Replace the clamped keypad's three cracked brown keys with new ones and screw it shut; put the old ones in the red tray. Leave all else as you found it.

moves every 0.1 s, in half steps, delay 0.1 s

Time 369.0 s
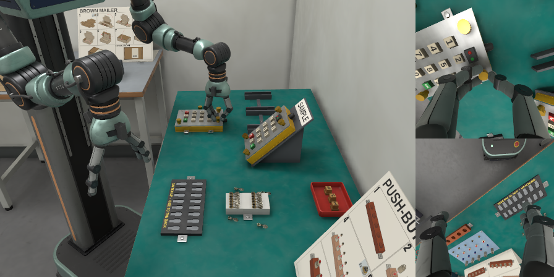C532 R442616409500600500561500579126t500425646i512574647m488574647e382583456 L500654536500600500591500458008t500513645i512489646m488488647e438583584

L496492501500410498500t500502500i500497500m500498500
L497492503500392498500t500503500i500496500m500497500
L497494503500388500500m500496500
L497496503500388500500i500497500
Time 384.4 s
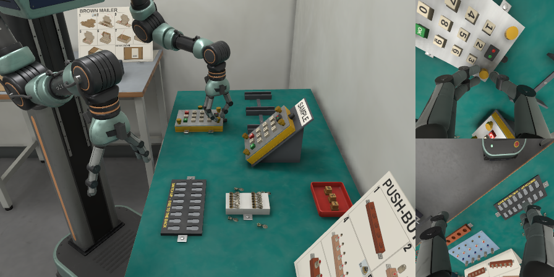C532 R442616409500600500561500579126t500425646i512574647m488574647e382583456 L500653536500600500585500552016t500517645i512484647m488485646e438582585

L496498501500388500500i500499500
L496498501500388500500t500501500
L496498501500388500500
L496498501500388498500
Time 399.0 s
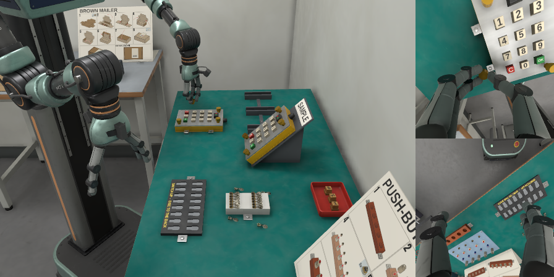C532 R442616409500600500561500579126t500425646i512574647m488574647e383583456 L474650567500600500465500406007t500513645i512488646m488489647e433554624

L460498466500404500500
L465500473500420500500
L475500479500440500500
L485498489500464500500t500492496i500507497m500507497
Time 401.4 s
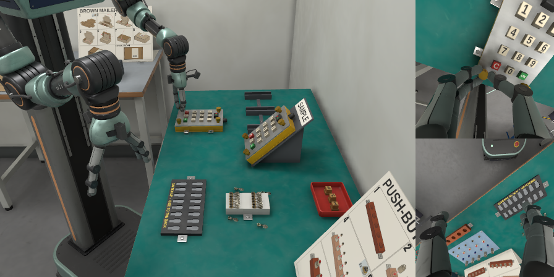C532 R442616409500600500561500579126t500425646i512574647m488574647e383582456 L465653559500600500517500402007t500513645i512488646m488489647e415564613

L496500501500612500500t500491496i500508497m500507497
L496500501500614498500t500490496m500508497
L497498503500610498500
L497498503500610500500i500509497
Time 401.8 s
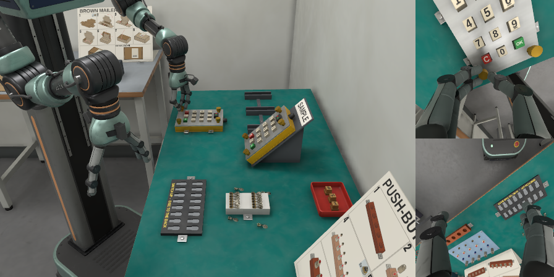C532 R442616409500600500561500579126t500425646i512574647m488574647e383582456 L464653559501600500438500421007t500513645i512488646m488490647e415564613

L498500502500610500500
L498500502500612500500
L498498502502612500500
L498498502502612500500
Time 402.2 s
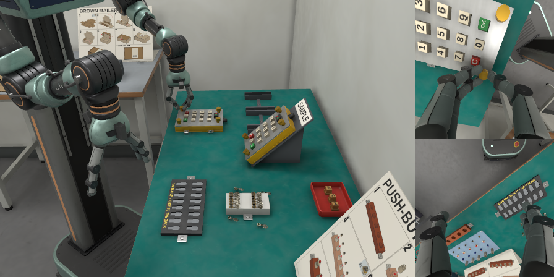C532 R442616409500600500561500579126t500425646i512574647m488574647e383582456 L464653560500600500400500493007t500513645i512488646m488490647e415564614

L500500502500612500500
L500500502500610500500
L500498502500612500500
L500498500500614500500
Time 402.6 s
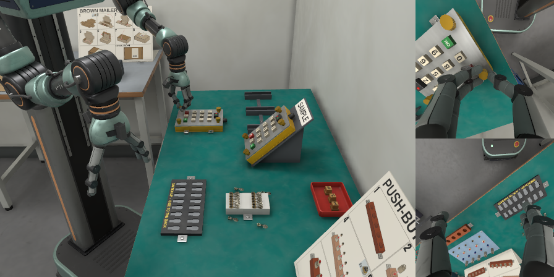C532 R442616409500600500561500579126t500425646i512574647m488574647e383582456 L464653560501600500428500569007t500513645i512488646m488490647e415564614

L500500500500614500500
L500498500500612500500
L500498500502610500500
L500500498502614500500
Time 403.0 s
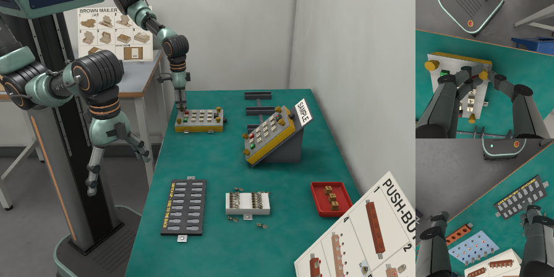C532 R442616409500600500561500579126t500425646i512574647m488574647e383582456 L465653560500600500504500600007t500513645i512488646m488490647e416563615

L500498498500612500500
L500498498500614500500
L500500498500612500500
L500498498500612500500
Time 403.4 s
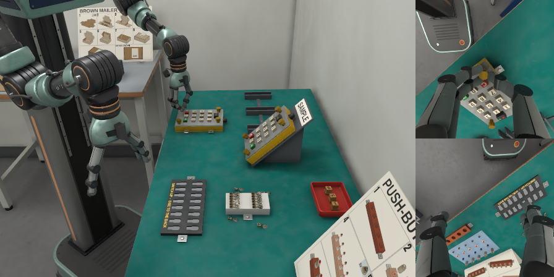C532 R442616409500600500561500579126t500425646i512574647m488574647e383582456 L465653560500600500577500563007t500513645i512488646m488490647e416564614

L498498498500612500500
L498500498500614498500
L498498498500610498500
L498498498502610500500
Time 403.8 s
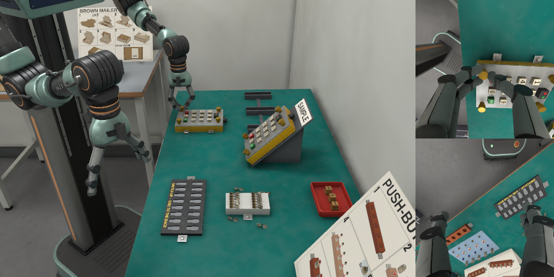C532 R442616409500600500561500579126t500425646i512574647m488574647e383582456 L465653559500600500599500485007t500513645i512488646m488490647e416564614

L498500498502578500500
L498498498500534500500
hold
Lt500492496i500506497m500505498
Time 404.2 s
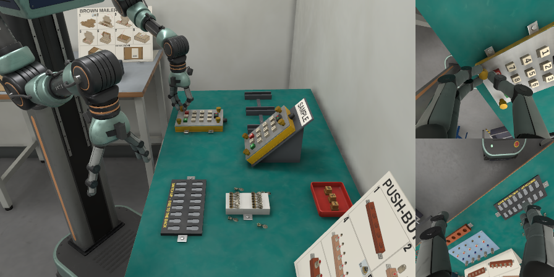C532 R442616409500600500561500579126t500425646i512574647m488574647e383582456 L465653559500600500582500443007t500513645i512488646m488490647e415565613

L498498500500500500500t500493497i500505498m500504498
Lt500497499i500502499m500502499
L498498500500498500500t500501500i500501500m500501500
L498498502500466500500t500502500i500499500m500499500
L498496502500422498500t500503500i500497500m500497500
L498494502500394498500t500504500i500496500m500496500
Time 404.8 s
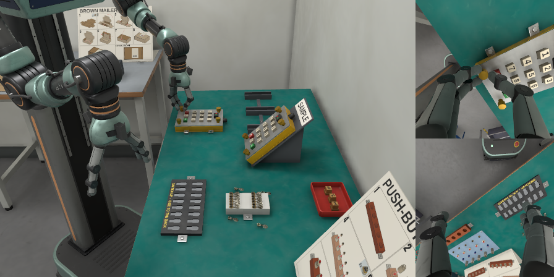C532 R442616409500600500561500579126t500425646i512574647m488574647e383582456 L465653559500600500587500451010t500515645i512487646m488488647e416564614

L498494502500388500500
L498496502498390500500t500501500
L497496503498388500500m500497500
L497498503500388500500t500501500
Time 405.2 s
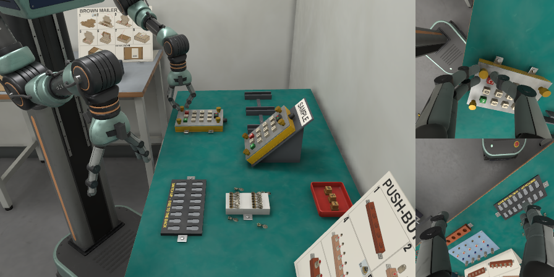C532 R442616409500600500561500579126t500425646i512574647m488574647e383582456 L465653560500600500596500529017t500518645i512483646m488485647e416563615

L497498503500388500500t500501500
L496498501500388500500
L496498501500390500500
L496498501500386500500
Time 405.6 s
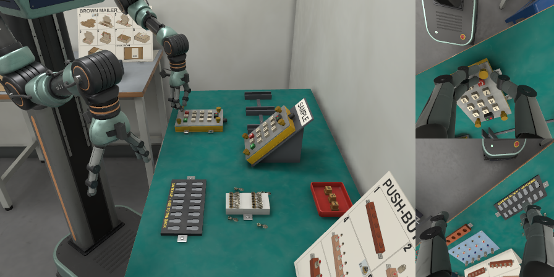C532 R442616409500600500561500579126t500425646i512574647m488574647e383582456 L465652560500600500542500591019t500519645i512483646m488482647e417563615

L496498501500388500500
L496500499500388500500
L496500499500388498500
L496498499500388498500
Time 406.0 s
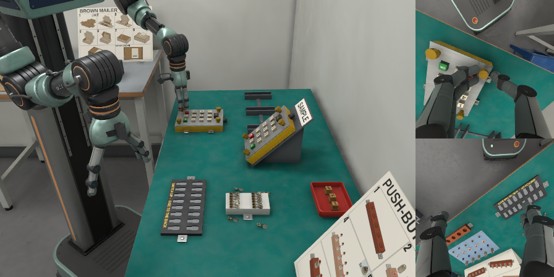C532 R442616409500600500561500579126t500425646i512574647m488574647e383582456 L464652560500600500460500592019t500519645i512483646m488482647e416563615

L495498497498390500500
L497498497498386500500
L498498498500388500500
L498498498500386500500
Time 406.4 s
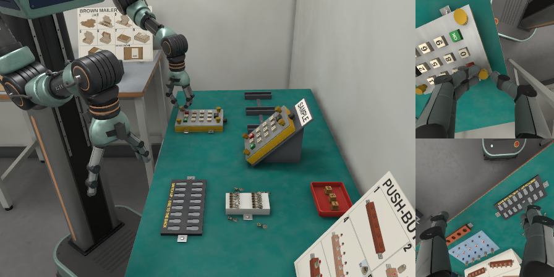C532 R442616409500600500561500579126t500425646i512574647m488574647e383582456 L464652559500600500405500532019t500519645i512483646m488482647e415563615

L500498498500386500500
L500498498500388500500
L500498498500388498500
L500498500500388498500
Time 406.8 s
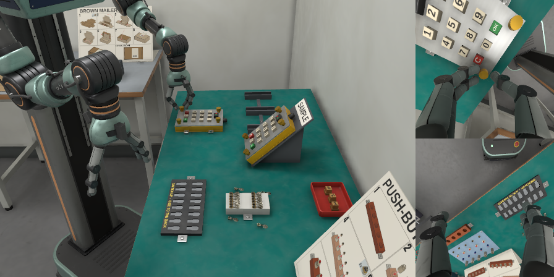C532 R442616409500600500561500579126t500425646i512574647m488574647e383582456 L464652559500600500419500441019t500519645i512483646m488482647e415564614

L500500500500388500500
L500502500500386500500
L500502500500384500500
L498502502500386500500
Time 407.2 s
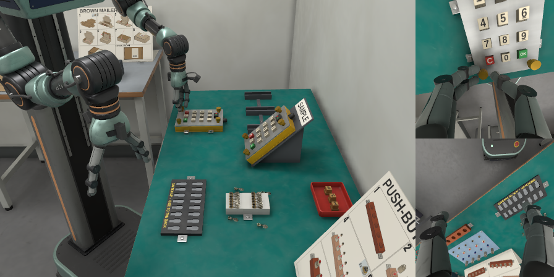C532 R442616409500600500561500579126t500425646i512574647m488574647e383582456 L465653559500600500480500402019t500519645i512483646m488482647e415565613

L498500502500414498500
L498500500500458498500
hold
L498498500
